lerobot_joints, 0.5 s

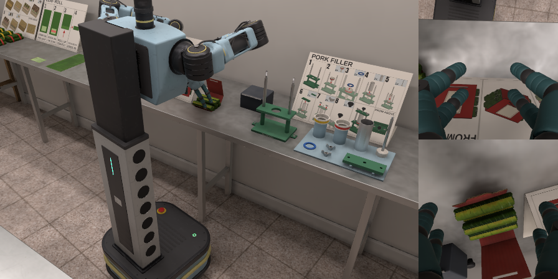R joints 98 7 -116 121 60 -68 39, 343 42 862, 35 11 -93, 8 99 14, 112, tips 19 -66 131, 19 66 131, -19 66 131, -19 -66 131. L joints 98 64 -110 117 105 -87 -30, 343 240 910, -34 -6 -94, -17 98 0, 50, tips 19 33 131, 19 -33 131, -19 -33 132, -19 33 131. Torso joints 689. Base. Camera -738 -1045 1639, 61 57 -55, 69 -73 0
{"right_j1.pos": 98.2, "right_j2.pos": 6.7, "right_j3.pos": -116.5, "right_j4.pos": 120.6, "right_j5.pos": 60.5, "right_j6.pos": -68.3, "right_j7.pos": 39.3, "right_grip.pos": 100, "right_thumb_x.pos": 18.6, "right_thumb_y.pos": -66.1, "right_thumb_z.pos": 130.8, "right_index_x.pos": 18.6, "right_index_y.pos": 66.1, "right_index_z.pos": 130.8, "right_middle_x.pos": -18.6, "right_middle_y.pos": 65.8, "right_middle_z.pos": 130.7, "right_ring_x.pos": -18.6, "right_ring_y.pos": -66.3, "right_ring_z.pos": 131.0, "left_j1.pos": 98.1, "left_j2.pos": 64.2, "left_j3.pos": -110.0, "left_j4.pos": 117.4, "left_j5.pos": 104.9, "left_j6.pos": -86.7, "left_j7.pos": -29.6, "left_grip.pos": 44, "left_thumb_x.pos": 18.6, "left_thumb_y.pos": 32.9, "left_thumb_z.pos": 131.3, "left_index_x.pos": 18.6, "left_index_y.pos": -33.0, "left_index_z.pos": 130.6, "left_middle_x.pos": -18.6, "left_middle_y.pos": -33.1, "left_middle_z.pos": 131.5, "left_ring_x.pos": -18.6, "left_ring_y.pos": 33.0, "left_ring_z.pos": 131.2, "t1.pos": 688.5, "forward.pos": 0.0, "left.pos": 0.0, "turn_left.pos": 0.0}

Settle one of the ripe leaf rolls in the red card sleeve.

{"right_j1.pos": 99.8, "right_j2.pos": 5.0, "right_j3.pos": -118.2, "right_j4.pos": 118.4, "right_j5.pos": 66.2, "right_j6.pos": -66.4, "right_j7.pos": 20.9, "right_grip.pos": 100, "right_thumb_x.pos": 18.6, "right_thumb_y.pos": -66.0, "right_thumb_z.pos": 130.9, "right_index_x.pos": 18.6, "right_index_y.pos": 66.0, "right_index_z.pos": 130.9, "right_middle_x.pos": -18.6, "right_middle_y.pos": 65.7, "right_middle_z.pos": 130.8, "right_ring_x.pos": -18.6, "right_ring_y.pos": -66.2, "right_ring_z.pos": 131.0, "left_j1.pos": 98.1, "left_j2.pos": 64.3, "left_j3.pos": -110.0, "left_j4.pos": 117.4, "left_j5.pos": 104.9, "left_j6.pos": -86.6, "left_j7.pos": -29.6, "left_grip.pos": 45, "left_thumb_x.pos": 18.6, "left_thumb_y.pos": 32.9, "left_thumb_z.pos": 131.3, "left_index_x.pos": 18.6, "left_index_y.pos": -33.3, "left_index_z.pos": 130.6, "left_middle_x.pos": -18.6, "left_middle_y.pos": -33.5, "left_middle_z.pos": 131.6, "left_ring_x.pos": -18.6, "left_ring_y.pos": 32.6, "left_ring_z.pos": 131.0, "t1.pos": 688.4, "forward.pos": 0.0, "left.pos": 0.1, "turn_left.pos": 0.0}
